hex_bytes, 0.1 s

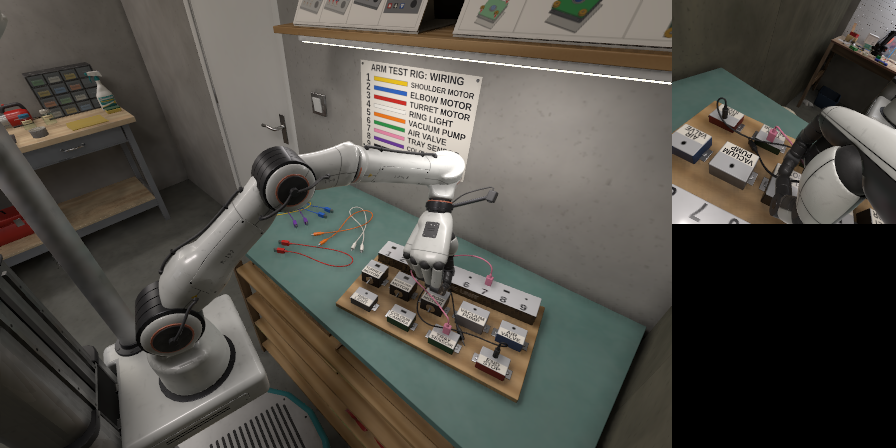R 229 650 569, 21 97 -14, -58 1 -82, 0, tips 25 56 155, 27 73 157, 9 64 89, -14 61 79, -31 60 72. Base. Camera 731, -4 60 80, 100 7 0

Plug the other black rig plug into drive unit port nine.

81B7FA7808157FB7ADFFF800800800800800800800800800800800800800800800800800800
